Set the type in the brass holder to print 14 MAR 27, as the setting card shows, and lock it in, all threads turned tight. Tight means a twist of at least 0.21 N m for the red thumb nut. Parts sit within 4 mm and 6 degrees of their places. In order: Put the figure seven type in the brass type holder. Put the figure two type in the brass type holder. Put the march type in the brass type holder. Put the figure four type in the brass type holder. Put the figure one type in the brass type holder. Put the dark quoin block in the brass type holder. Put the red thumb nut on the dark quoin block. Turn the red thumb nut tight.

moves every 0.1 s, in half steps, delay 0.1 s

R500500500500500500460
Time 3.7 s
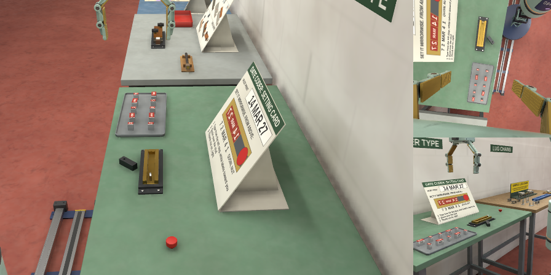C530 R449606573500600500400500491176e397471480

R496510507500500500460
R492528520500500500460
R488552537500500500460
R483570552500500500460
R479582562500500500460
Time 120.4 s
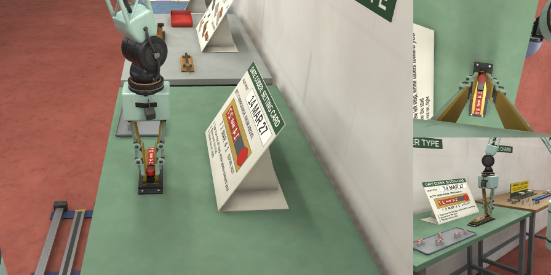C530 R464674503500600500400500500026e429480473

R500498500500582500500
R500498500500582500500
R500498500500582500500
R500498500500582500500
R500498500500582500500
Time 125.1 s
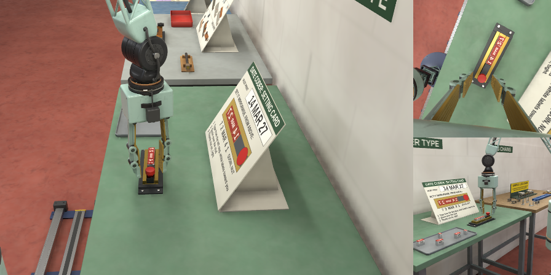C530 R464674503500600500592500539060e430480473

R500446500
R500430500
R499418501
R499414501
R501420501
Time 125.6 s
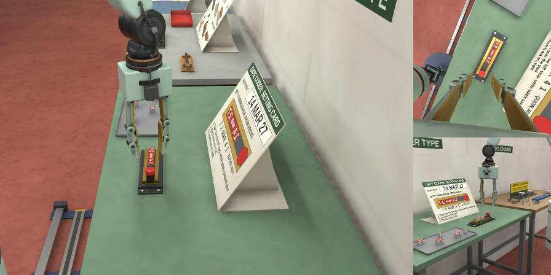C530 R464656503500600501592499539060e419472464

R500430500
R500448500
R500466500
R501486501
hold
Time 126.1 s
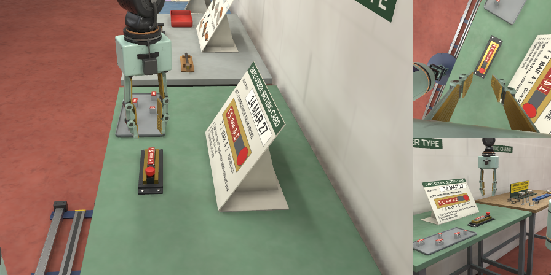C530 R464642503500600501592500539060e408465454

hold
hold
hold
hold
hold
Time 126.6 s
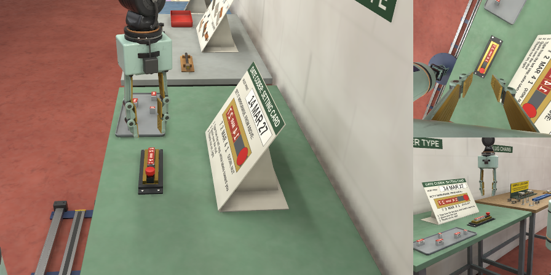C530 R464642503500600500592500539060e408465455

hold
hold
hold
hold
hold
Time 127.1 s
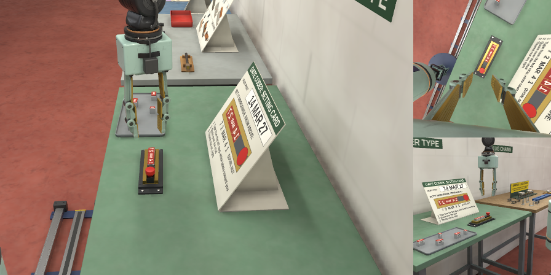C530 R464642503500600500592500539060e408465455

done
